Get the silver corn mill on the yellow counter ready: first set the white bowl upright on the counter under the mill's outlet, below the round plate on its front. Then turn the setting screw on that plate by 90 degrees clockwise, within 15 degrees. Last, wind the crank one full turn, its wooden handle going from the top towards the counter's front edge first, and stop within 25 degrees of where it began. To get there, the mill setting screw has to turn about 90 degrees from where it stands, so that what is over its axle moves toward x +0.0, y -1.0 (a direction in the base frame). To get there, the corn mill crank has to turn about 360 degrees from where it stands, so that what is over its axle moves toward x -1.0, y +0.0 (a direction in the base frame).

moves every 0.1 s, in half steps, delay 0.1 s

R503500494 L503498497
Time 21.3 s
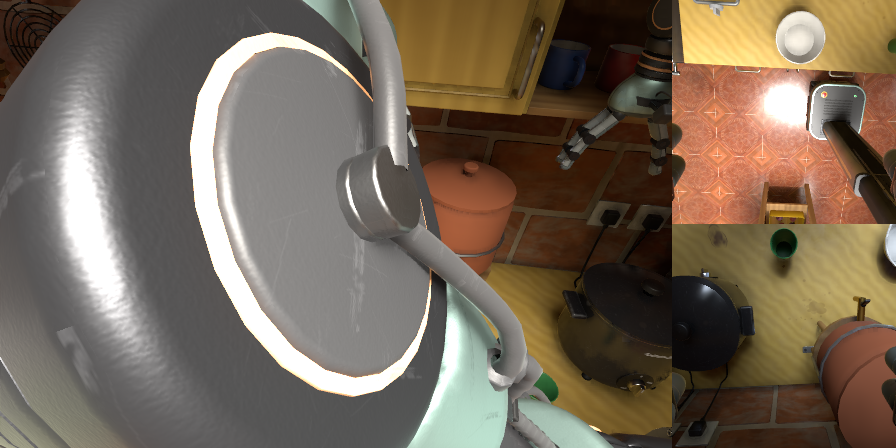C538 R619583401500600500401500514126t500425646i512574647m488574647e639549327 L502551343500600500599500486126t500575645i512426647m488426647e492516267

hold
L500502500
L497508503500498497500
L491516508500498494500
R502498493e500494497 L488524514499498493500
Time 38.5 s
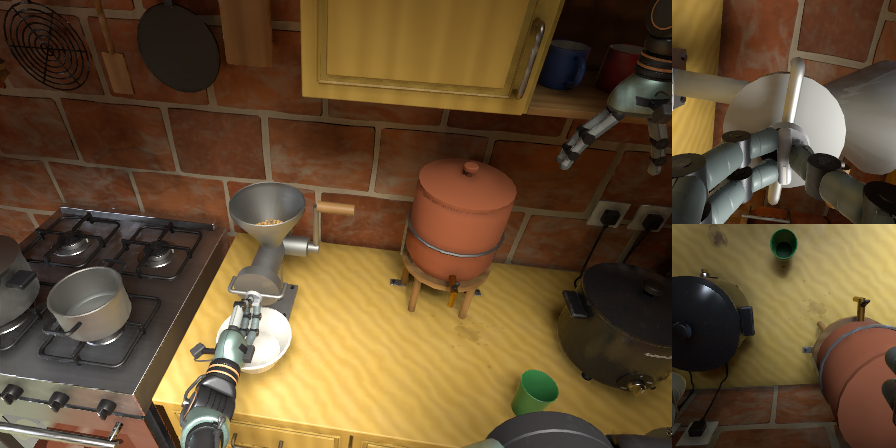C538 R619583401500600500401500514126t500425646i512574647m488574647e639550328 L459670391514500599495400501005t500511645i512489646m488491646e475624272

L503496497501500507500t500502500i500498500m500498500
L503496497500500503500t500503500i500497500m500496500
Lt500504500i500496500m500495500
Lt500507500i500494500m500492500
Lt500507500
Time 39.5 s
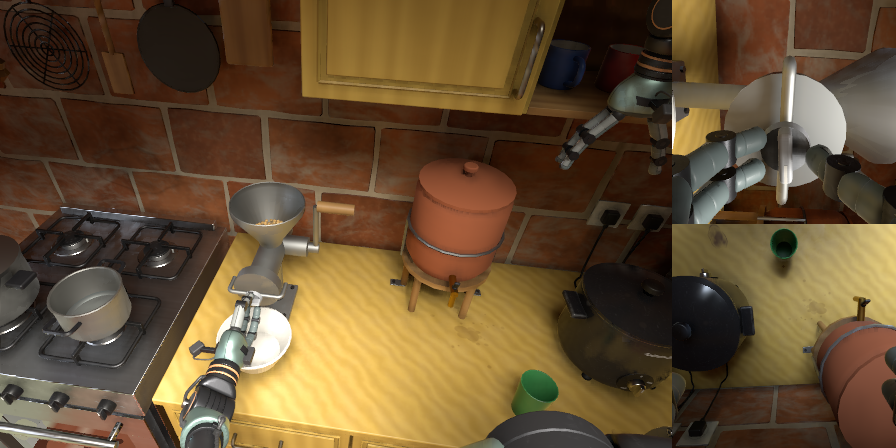C538 R619583401500600500401500514126t500425646i512574647m488574647e639549328 L459670390514500599500400500028t500524646i512479646m488479646e475624271

L501492463500500494500
L508486462500498480500
L516478471499498465500
L527468485500498448500
L537460498500496431500
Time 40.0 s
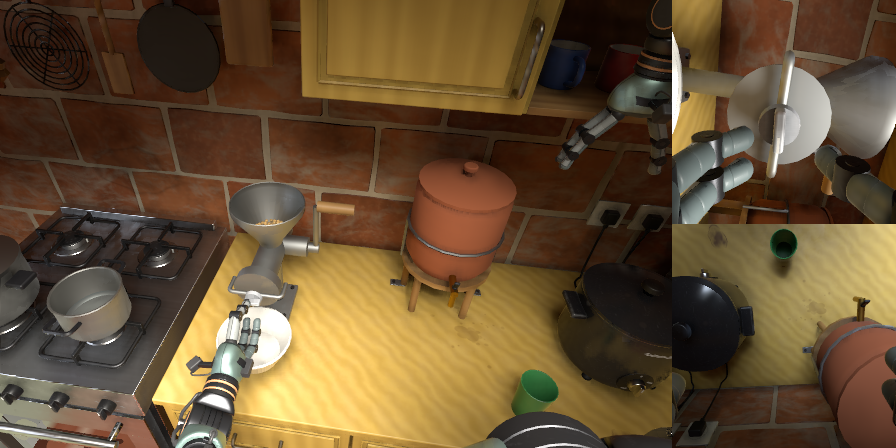C538 R619582401500600500401500514126t500425646i512574647m488574647e639549328 L459668383513499599486401500040t500529646i512472646m488472646e471617267

L542458506500496422500
L545456512502498418500
L546458516503500417500
L545462518503500419500
L546464522504502418500
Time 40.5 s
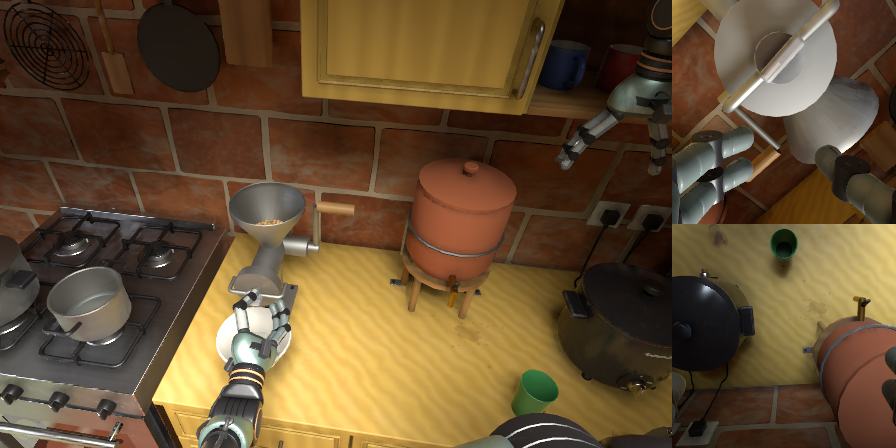C538 R619583401500600500401500514126t500425646i512574647m488574647e639550328 L470658385506491599425434499040t500529646i512472646m488472646e468611266

L546466525506504419500
L546466531509504420500
L546470533509506420500
L549472536509508417500
L547474538509508420500
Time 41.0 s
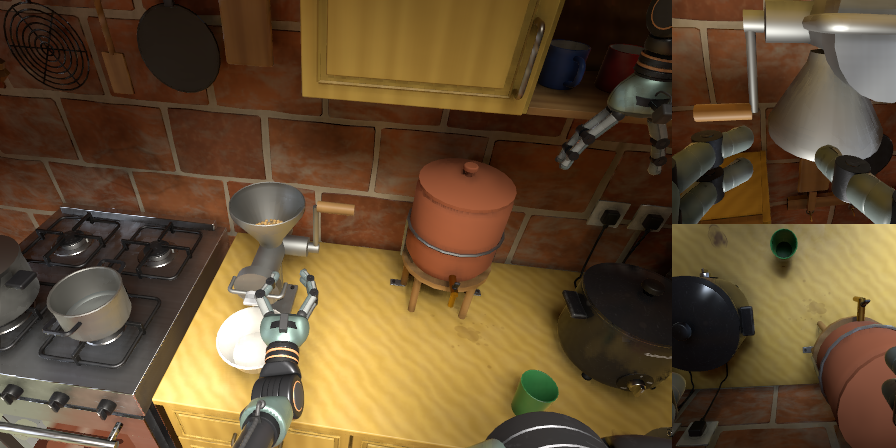C538 R619583401500600500401500514126t500425646i512574647m488574647e639550328 L481650394499482598400505500040t500529646i512472646m488472646e473621266

L549476542510510421500
L550478546513512421500
L551482550514512420500
L551484553514514420500
L551486556516516421500
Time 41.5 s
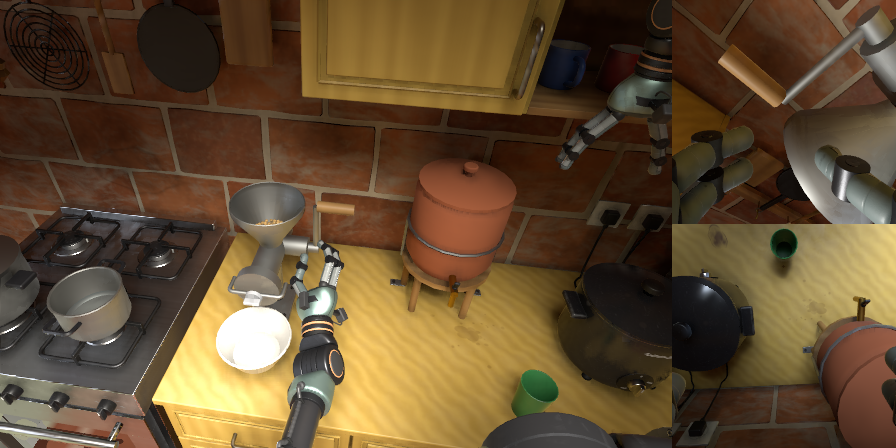C538 R619583401500600500401500514126t500425646i512574647m488574647e639549328 L494644406492475596431571513040t500529646i512472646m488472646e489640273

L548488556517516425500
L547490555515514430500
L540490547512514438500
L529492533511510456500
L518494519508506473500
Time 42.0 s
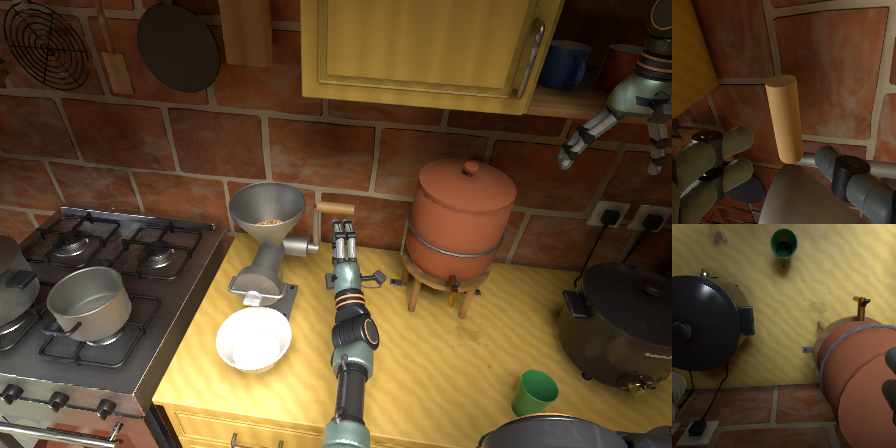C538 R619583401500600500401500514126t500425646i512574647m488574647e639549328 L506642422485468594492595531040t500529646i512472646m488472646e510651287

L508496506502504487500
hold
L501496496500500500500
hold
hold
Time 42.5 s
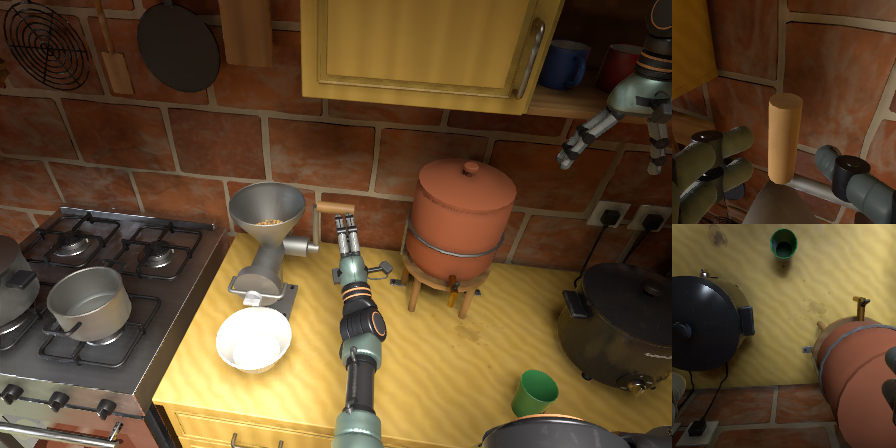C538 R619582401500600500401500514126t500425646i512574647m488574647e639549328 L508641425484468593505594534040t500529646i512472646m488472646e513652290

R506502494
R504506493e501508501 Le499506504
R503510492e500512500 Le497512503
R503514492e500518500 Le496514504
R503516492e501522501 Le494516503
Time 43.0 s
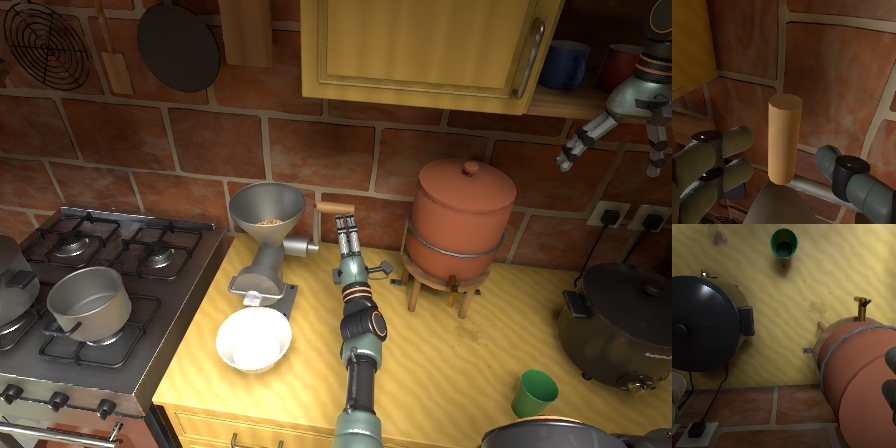C538 R619584401500600500401500514126t500425646i512574647m488574647e639550327 L508641425484468593505594534040t500529646i512472646m488472646e513653290

R504520493e501526501 Le493520504
R504524493e501530501 Le493522504
R504530493e501532501 L501494499e491524505
R504534493e501536501 Le490528504
R502534493e501538501 Le489530505
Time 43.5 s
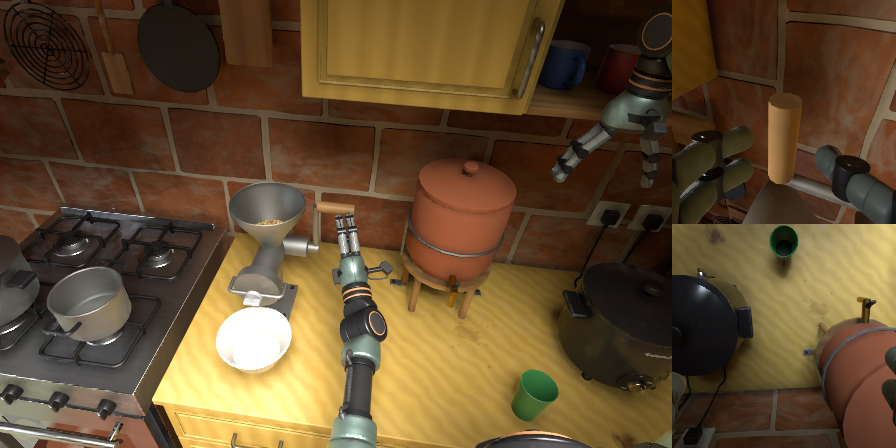C538 R619590401500600500401500514126t500425646i512574647m488574647e639557327 L508641425484468593505594533040t500529646i512472646m488472646e511659290

R502536493e501542501 Le489532505
R503540492e500542500 Le489534505
R504540493e501542501 Le489534508
R504542493e500540500 Le489532508
R504544493e501538499 Le489532508
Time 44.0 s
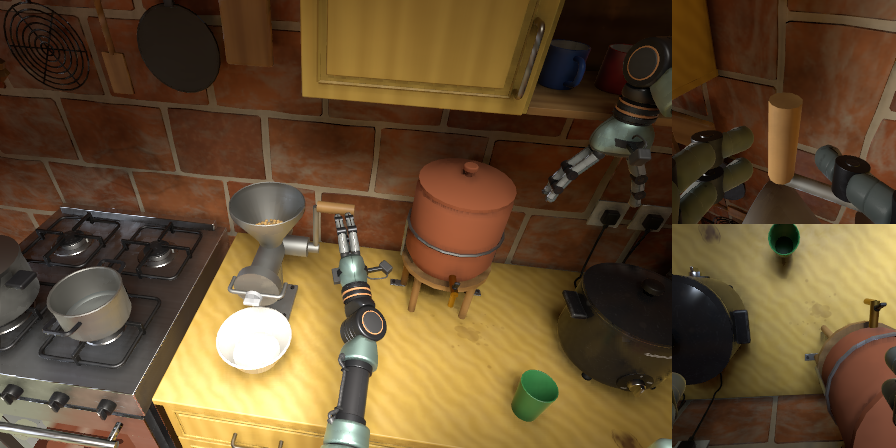C538 R619601401500600500401500514126t500425646i512574647m488574647e639567327 L508641425484468593505594533040t500529646i512472646m488472646e507667291

R504544493e500536497 Le487534510
R502544493e500538497 Le488534511
R502544493e500538497 Le488532511
R503544494e500534497 Le490532513
R504544493e500536497 Le490530513
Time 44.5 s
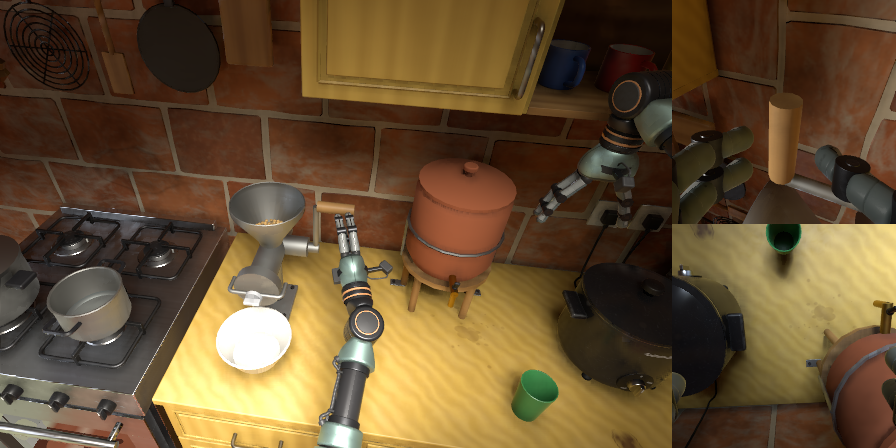C538 R619614401500600500401500514126t500425646i512574647m488574647e639577326 L508641425484468593505594533040t500529646i512472646m488472646e502678294

R504540493e500542500 Le490530513
R503540494e500546503 Le490532513
R503538494e500546503 Le491530514
R503538494e501548504 Le491530514
R503532494e501560510 L501498496e491530514
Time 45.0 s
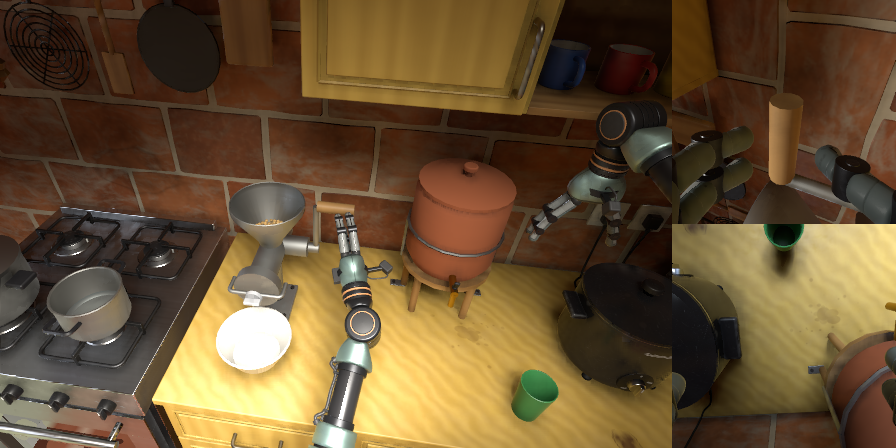C538 R619624401500600500401500514126t500425646i512574647m488574647e639585326 L508641425484468593505594534040t500529646i512472646m488472646e500684296

R503530494e503572514 Le493530515
R504528493e503562511 Le495526515
R504524493e501540504 Le497520514
R502520493e501524501 Le498516510
R502516493e500518500 L501498496e500512508
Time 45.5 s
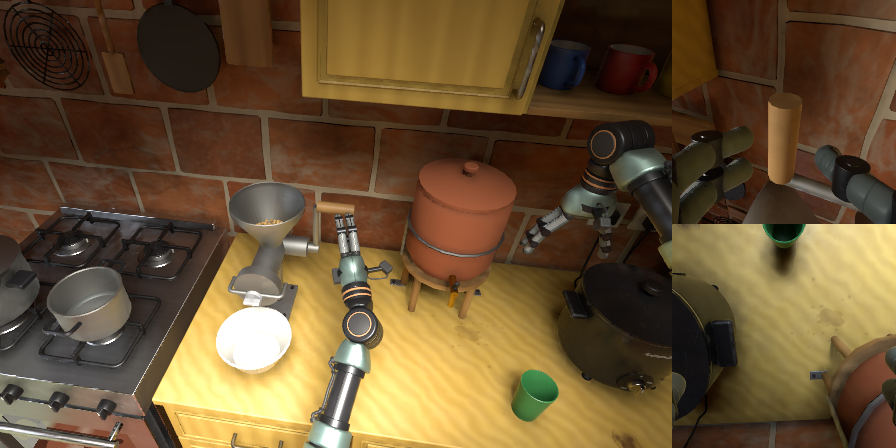C538 R619633401500600500401500514126t500425646i512574647m488574647e639600327 L508641425484468593505594534040t500529646i512472646m488472646e497691300

R503512492e501516501 Le501510507
R504508493e501512501
R503504494
hold
hold
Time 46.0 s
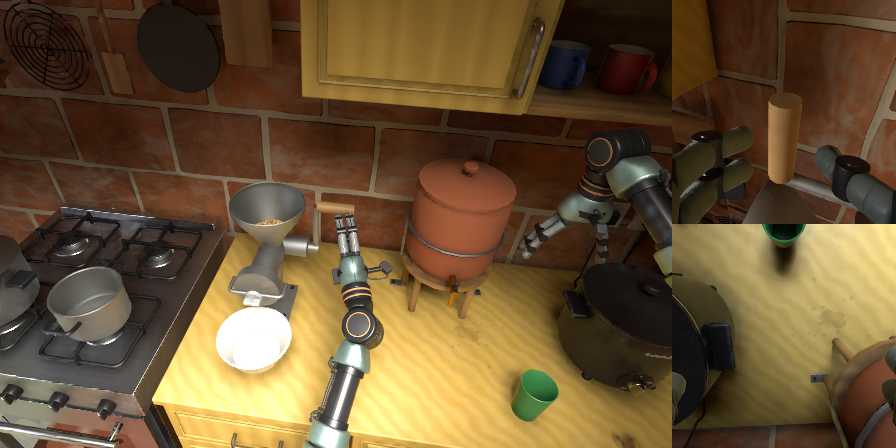C538 R619635401500600500401500514126t500425646i512574647m488574647e639602327 L508641425484468593505594534040t500529646i512472646m488472646e497692300

hold
L501496504
L501492513
L498488527
L496484537t500496500i500504500m500504500
L494482545t500495500i500505500
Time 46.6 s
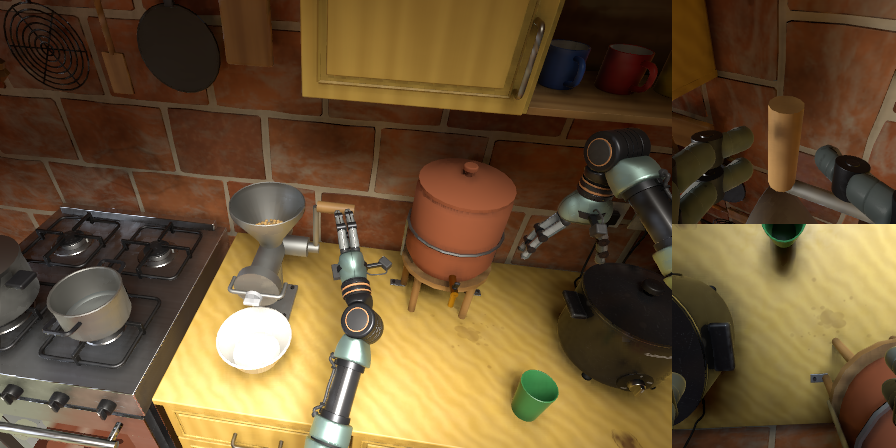C538 R619635401500600500401500514126t500425646i512574647m488574647e639603328 L507640428484467593505594534040t500529646i512472646m488472646e499692303

L492480549t500495500m500505500
L493482548t500495500i500505500m500504500
L496484540t500495500i500505500m500504500
L498490524t500495500m500504500
L500492514t500495500i500505500m500504500
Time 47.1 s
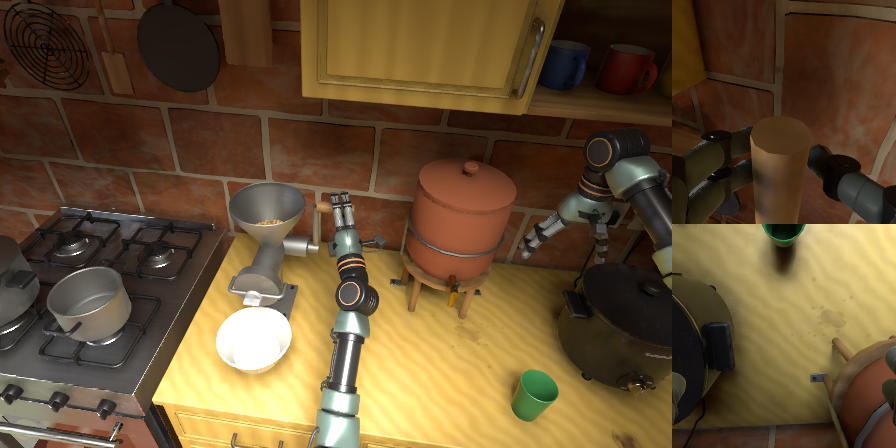C538 R619635401500600500401500514126t500425646i512574647m488574647e639603328 L505636441484467593505594534027t500522646i512479646m488478646e506690315

Lt500495500i500505500m500504500
Lt500495500m500504500
Lt500495500i500505500m500504500
L500498494t500495500i500505500m500504500
L502500484500502500500t500495500m500504500
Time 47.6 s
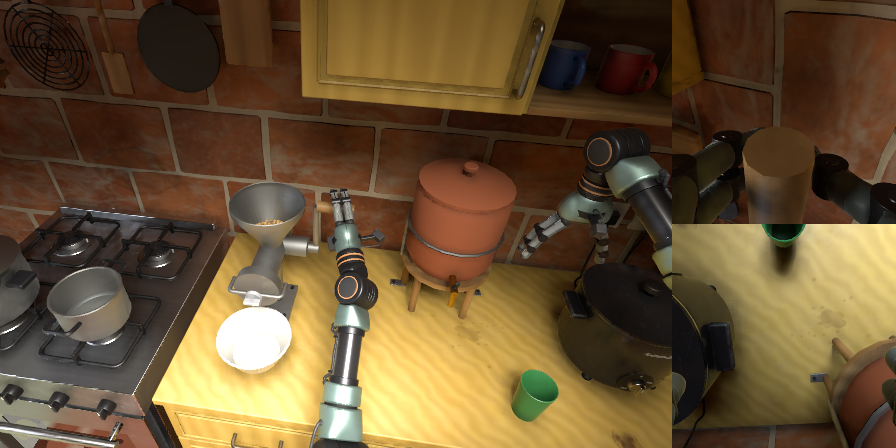C538 R619635401500600500401500514126t500425646i512574647m488574647e639603328 L505636443484467593505594534014t500515646i512485646m488483646e507689317

L501502472t500495500i500505500m500504500
L497504456499504501500t500495500i500505500m500504500
L494508445497506503500t500495500i500505500m500504500
L493514432497506503500t500499499i500505500m500501500
Re500494497 L490528421496506504500t500494497i500503499m500505498
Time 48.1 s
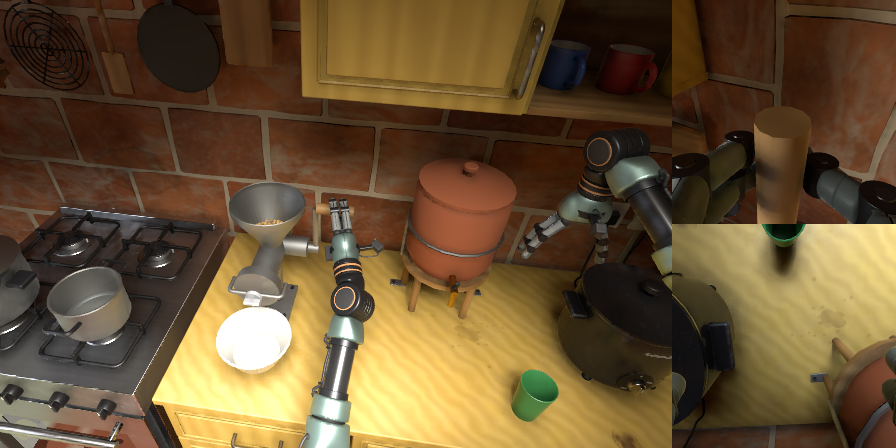C538 R619635401500600500401500514126t500425646i512574647m488574647e639603328 L504637436487469594505595532005t500510647i512491647m488485648e499689309

L490544418493508504500t500486493i500511495m500513495
L491556425491508503500t500478488i500519490m500522490
L494566436489506503500t500479488i500521489m500523489
L497570450487504504500t500484491m500517492
L498576463486504503500t500487493m500512495
